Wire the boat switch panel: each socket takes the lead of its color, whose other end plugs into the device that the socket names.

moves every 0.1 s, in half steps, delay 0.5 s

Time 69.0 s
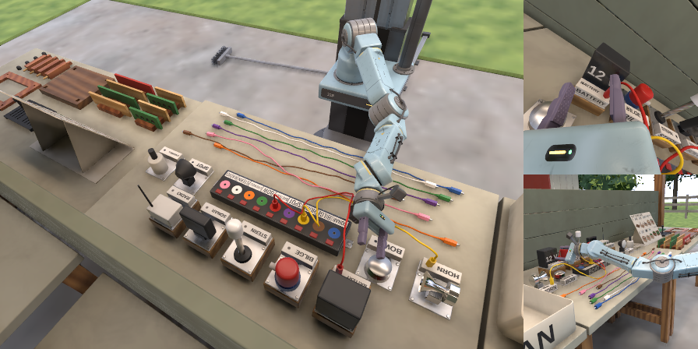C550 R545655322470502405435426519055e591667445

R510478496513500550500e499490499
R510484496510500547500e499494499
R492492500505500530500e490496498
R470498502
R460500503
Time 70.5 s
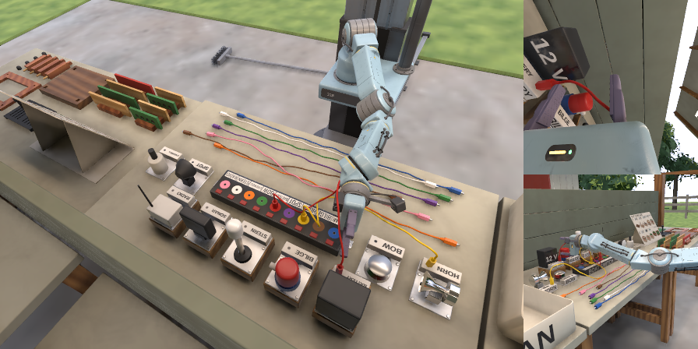C550 R536646321472495404504400504072e579662444

R490516485501498501500
R490514482
R495508486
R500508492
R499512496
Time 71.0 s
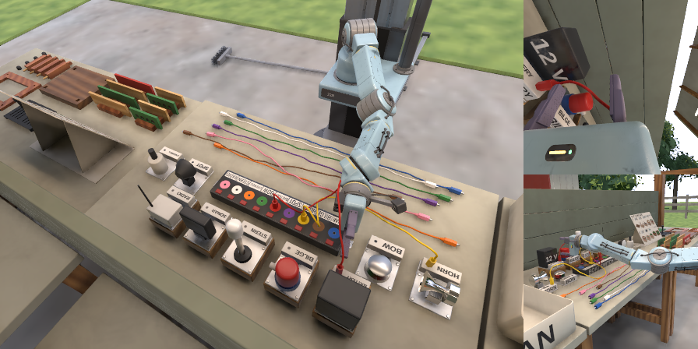C550 R536646320472495404504400504072e578661444

R500514497
R500510497
R500512497
R500514497
R500518497
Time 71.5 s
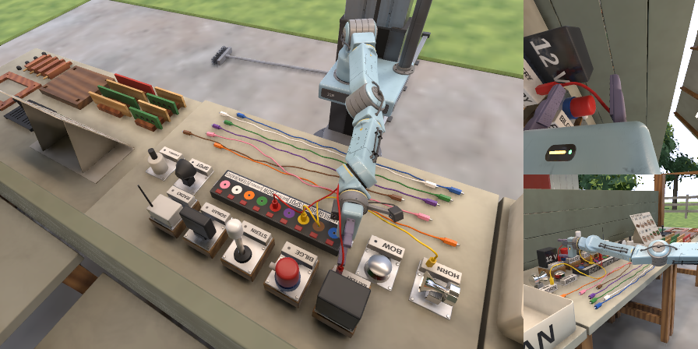C550 R535649317472495404504400504072e570656445

R500520497
R502524496
R503526495
R502526496
R499526496
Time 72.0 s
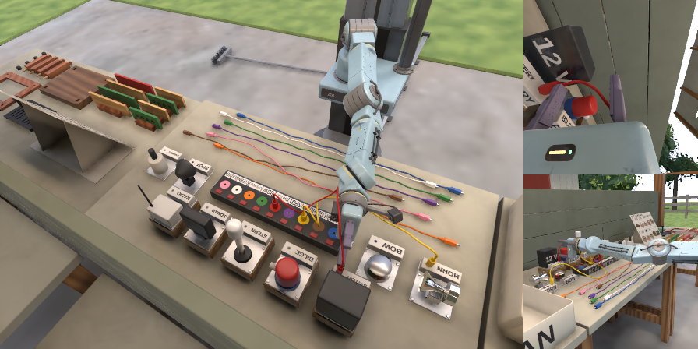C550 R535650317472495404504400504069e568655445

hold
hold
hold
R500524497
R501522499
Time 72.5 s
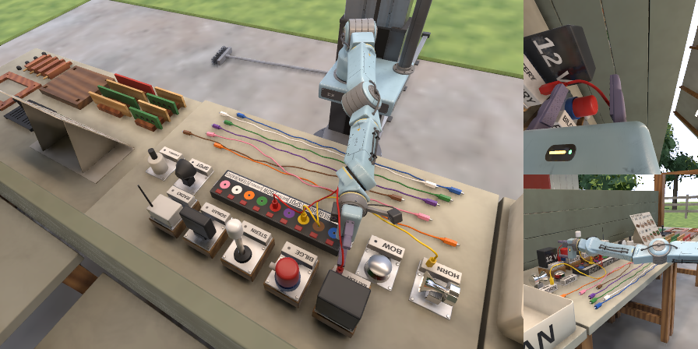C550 R535651317472494404504400505067e567655445

R501514499
R501504499
R501494499
R501486504
R505482514e551520497
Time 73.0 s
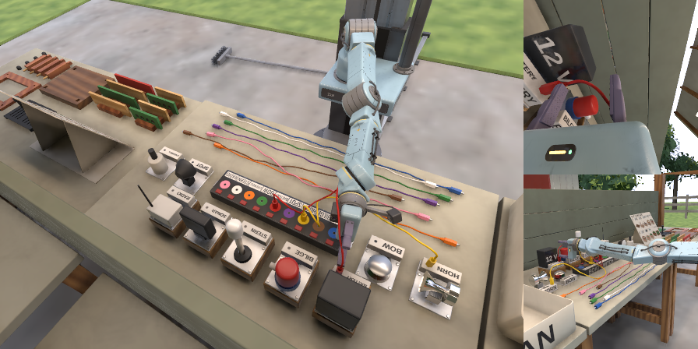C550 R534651317472494404504400505068e567655445

R511482525e570530497
R518482532
R519480537500502497500
R527488527503506479500
R532498517505510461500
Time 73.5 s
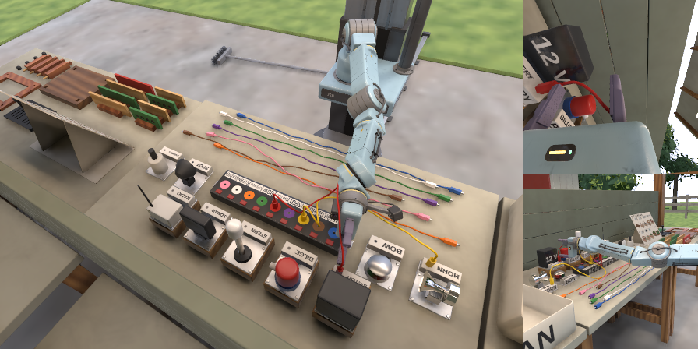C550 R535648319472495404504400504072e575659444

R533502513507512451500
R529504512510512448500
R530504513510514445500e541410507
R535504515510514445500e532418512
R532506517510514445500
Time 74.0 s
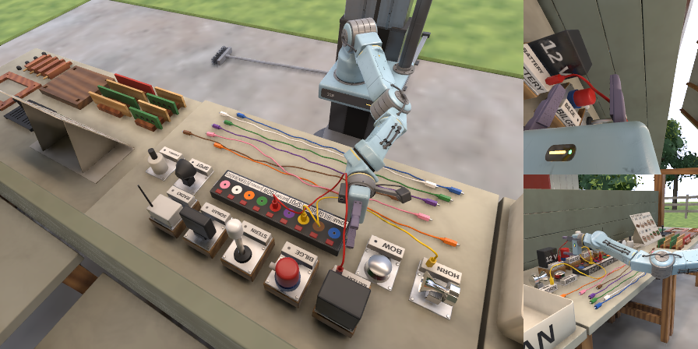C550 R540644326470500405494400502072e591662444

R530502519510514445500
R529502520510514445500
R530506522510512443460
R528506523510514443460
R526504523510514445460
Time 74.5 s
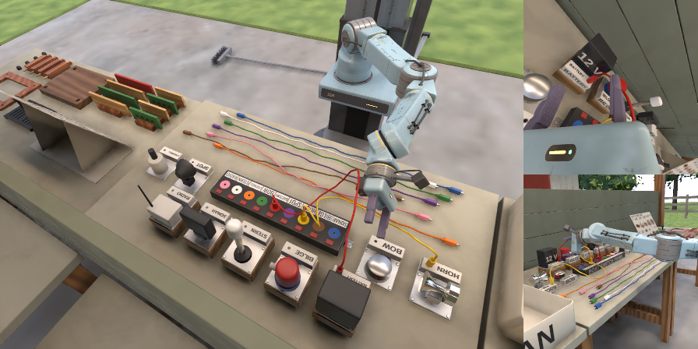C550 R549645330464527411444417498072e606636447

R525504526510514445460
R524504527510514445471
R525504528509514444500
R523506525509512447500
R515502516506508465500
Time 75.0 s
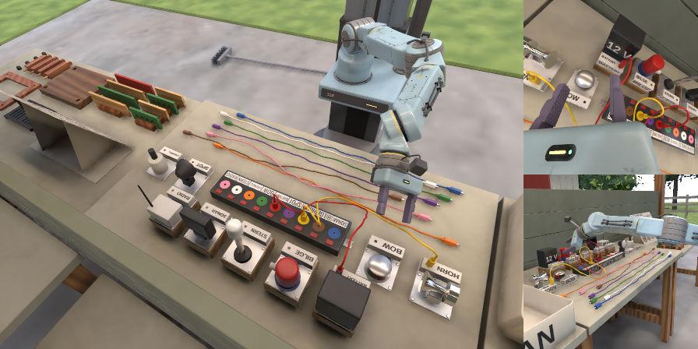C550 R557646336473552419410456502052e607623450

R505502506
R501502501
hold
hold
hold
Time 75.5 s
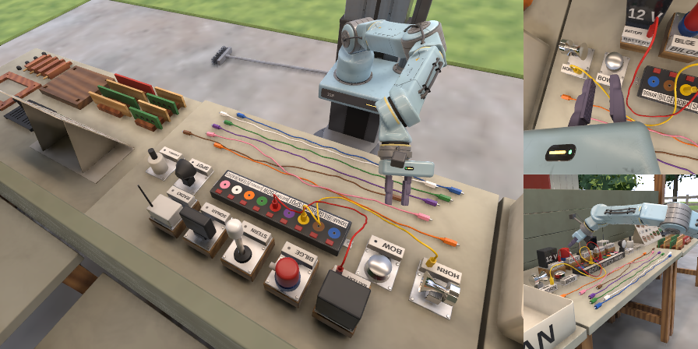C550 R562647342490566426401498511023e604614453

R518508508501502499500
R534516518502506496500
R541518519506516486500
R532516517514530474500
R527516519517538468500
R530516519517538468500
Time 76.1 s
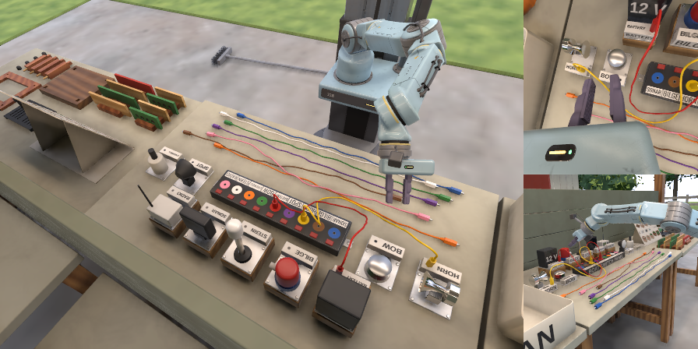C550 R564647344491567427401500512023e605613454

R529516517517538468500
R527516516517538468500
R529514517517538468500
R530514519519538467500
R529512517516538467500
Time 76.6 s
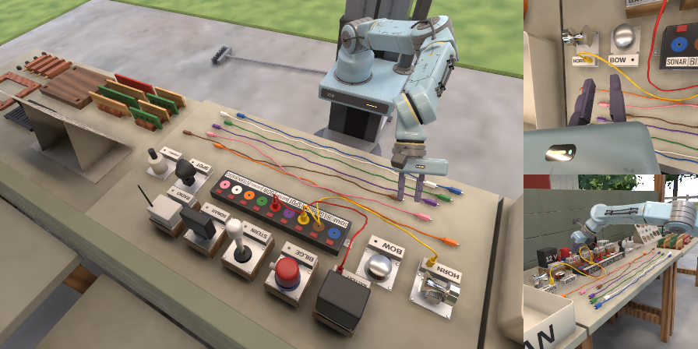C550 R572651348489576436408516535023e611613455

R529514517516540467500
R530514516519540467500
R530514516519538467500
R530514516517538468500
R530514516517538468500
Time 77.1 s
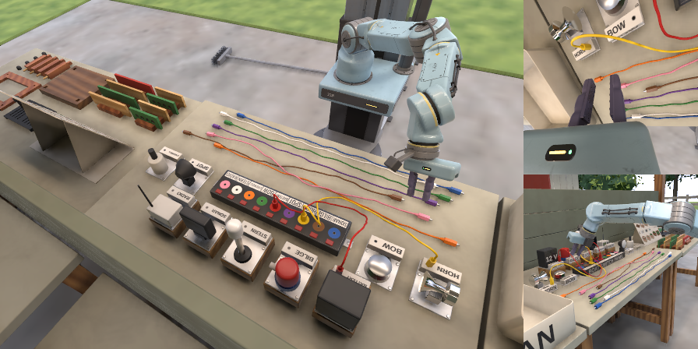C550 R580655353493588453434531568023e610613454

R529518514517538468500
R528520513516538467500
R526522514516538467500
R523524511517538468500
R521526508519538467500
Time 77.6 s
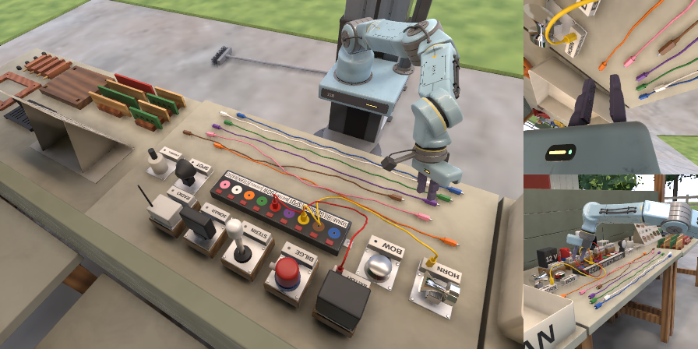C550 R588659358505595468473532591023e605614453

R517528507517538468500
R514532506517538468500
R512536505514534471500
R505548503510520481500
R504558502
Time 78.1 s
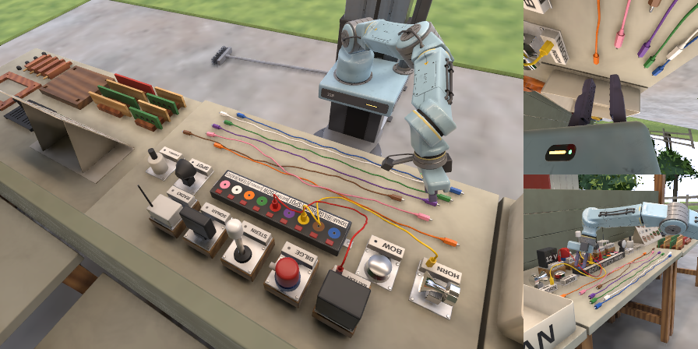C550 R595665361524595478515518597023e602615452

R503552500
R501536501
R500516500
R500504500
hold
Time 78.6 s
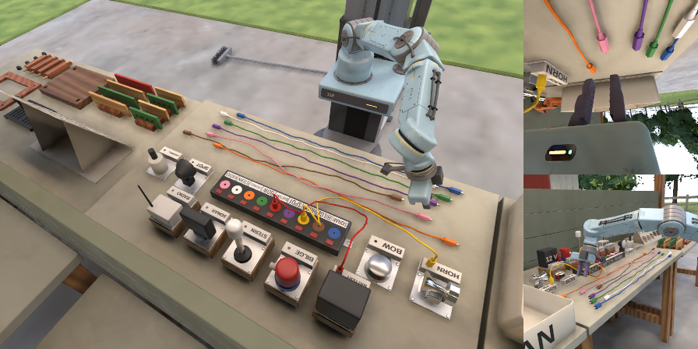C550 R598677363540590481544500590023e599619450

hold
R504518499501504501500
R508536500501506501500e523520499
R508544500500506500500
R503540500499504501500
R499530499
